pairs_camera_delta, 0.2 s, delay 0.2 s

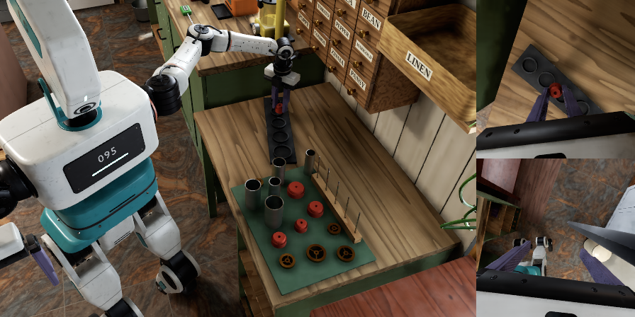R -411 255 779, 2 69 73, -84 40 -36, 128. L 164 -203 1651, 2 69 72, 80 42 -43, 34. Base. Camera 1128, -2 -69 -72

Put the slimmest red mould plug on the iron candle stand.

R: position x=+0 y=+1 z=+0 rotation rx=+0.0 ry=+0.0 rz=+0.1 | L: position x=-9 y=-51 z=+59 rotation rx=+0.3 ry=-6.1 rz=-6.3 grip=-9 | base forward=+0 left=+0 turn_left=+0.0
